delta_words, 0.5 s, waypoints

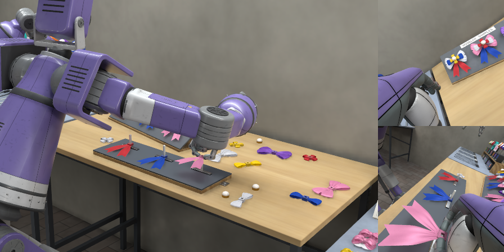R 57 631 1551, -14 98 -17, -79 0 62, 6, tips 17 31 106, 18 59 108, 6 43 73, -10 40 65. L -485 440 1931, 0 100 0, -62 0 -79, 96, tips 15 12 123, 21 -106 124, 4 -106 125, -13 -107 122. Base. Camera 690, 1 32 95, 100 -3 0

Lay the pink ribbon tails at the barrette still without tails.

R right 1 down 20 away 1 close 1t500500500i500499500m500500501r500501500 L right 0 B500500500
